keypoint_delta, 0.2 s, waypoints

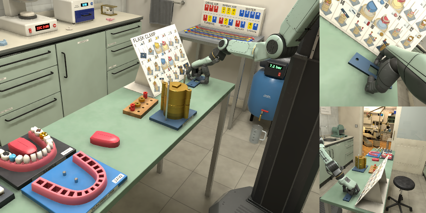R 245 641 1478, -3 100 -2, -85 -2 53, 25, tips 22 25 129, 22 86 130, 8 52 78, -13 49 71. Base. Camera 1489, 3 48 88, 100 -6 0

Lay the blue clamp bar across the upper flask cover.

R500495500487500508512501493t502518494i503482494m500500498r500501497 B500500500
